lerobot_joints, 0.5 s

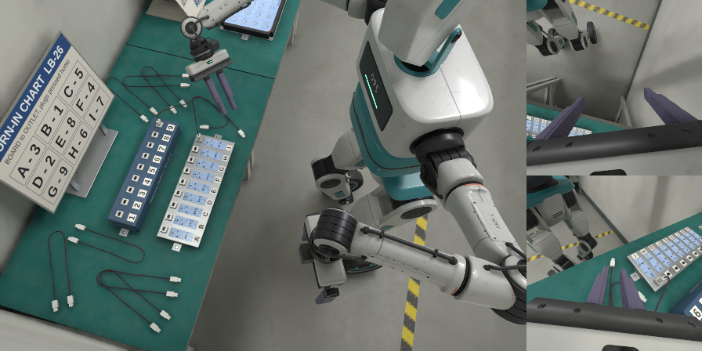R joints 83 45 -100 64 -40 82 -108, 485 -194 69, -29 67 -68, 90 43 4, 25. L joints -11 117 24 112 119 -91 30, 363 376 260, 0 0 -100, 0 100 0, 128. Torso joints 338. Base. Camera 525 563 1183, -9 -42 -91, -99 17 2
{"right_j1.pos": 82.6, "right_j2.pos": 44.8, "right_j3.pos": -100.4, "right_j4.pos": 64.3, "right_j5.pos": -40.4, "right_j6.pos": 81.5, "right_j7.pos": -107.8, "right_grip.pos": 19, "left_j1.pos": -10.5, "left_j2.pos": 117.1, "left_j3.pos": 24.3, "left_j4.pos": 112.0, "left_j5.pos": 119.1, "left_j6.pos": -90.6, "left_j7.pos": 30.5, "left_grip.pos": 100, "t1.pos": 338.2, "forward.pos": 0.0, "left.pos": 0.0, "turn_left.pos": 0.0}

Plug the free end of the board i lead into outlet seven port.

{"right_j1.pos": 77.7, "right_j2.pos": 41.2, "right_j3.pos": -99.9, "right_j4.pos": 57.5, "right_j5.pos": -38.5, "right_j6.pos": 83.5, "right_j7.pos": -111.2, "right_grip.pos": 19, "left_j1.pos": -10.6, "left_j2.pos": 117.1, "left_j3.pos": 24.3, "left_j4.pos": 111.9, "left_j5.pos": 119.2, "left_j6.pos": -90.6, "left_j7.pos": 30.4, "left_grip.pos": 100, "t1.pos": 338.2, "forward.pos": 0.0, "left.pos": 0.0, "turn_left.pos": 0.0}
